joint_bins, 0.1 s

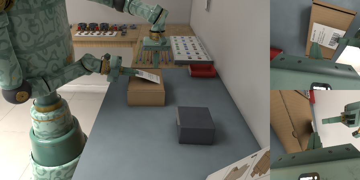R joints -1 -1 -50 100 -51 -52 -14, 419 43 113, 95 17 -25, 24 5 97, 0. L joints 74 17 -82 76 106 -106 4, 507 78 141, -1 0 -100, -100 -4 1, 0. Torso joints 438. Base. Camera 506 -801 518, -9 86 -50, 100 10 -2

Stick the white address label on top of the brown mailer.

128 128 128 126 125 129 131 1 123 123 127 122 121 133 126 1 128 128 128 128
